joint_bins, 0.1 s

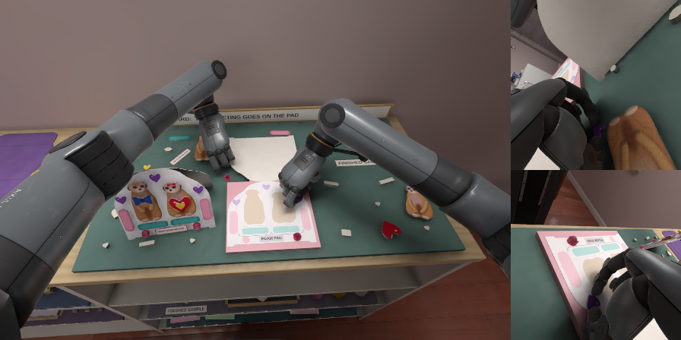R joints 40 47 -41 105 98 -90 -73, 467 -106 26, 0 -1 -100, -60 80 0, 7, tips 17 29 108, 25 61 109, 6 44 65, -13 42 58. L joints 68 21 -52 41 100 -107 -136, 595 91 13, 1 -24 -97, 96 26 -5, 6, tips 17 -30 108, 25 -60 109, 6 -44 74, -13 -40 67. Torso joints 655. Base. Camera 126 -1 554, 63 0 -77, -1 -100 0

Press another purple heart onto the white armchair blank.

130 128 128 127 128 126 128 26 128 129 128 128 128 128 128 128 130 128 127 130 128 127 128 126 128 128 127 6 128 128 128 128 127 128 128 128 128 128 128 128 128 128 128 128
